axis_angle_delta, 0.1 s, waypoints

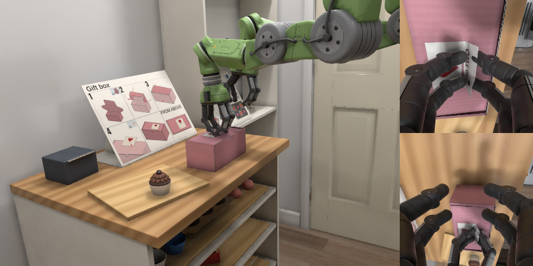R 525 -143 169, 14 14 -98, -99 -2 -14, 40, tips 19 -28 147, 18 29 147, -18 28 147, -18 -28 146. L 513 19 102, -11 0 -99, -99 -2 11, 4, tips 19 13 146, 18 -7 146, -18 -7 146, -18 10 145. Base. Camera -92 948 414, 57 -77 -28, -81 -58 -6

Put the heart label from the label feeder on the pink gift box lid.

right position: 0.1 0.1 0.0; gripper: 4.1; index: 0.0 0.0 0.0; middle: 0.0 0.0 0.0; ring: 0.0 0.0 0.0
left position: -0.1 0.0 -0.5; rotation: 0.06 -0.98 0.17 0.4; gripper: 1.4; thumb: 0.0 0.9 0.3; index: 0.0 -0.1 0.1; middle: 0.0 -0.4 0.2; ring: 0.0 0.5 0.3
base: -0.1 0.0 0.0
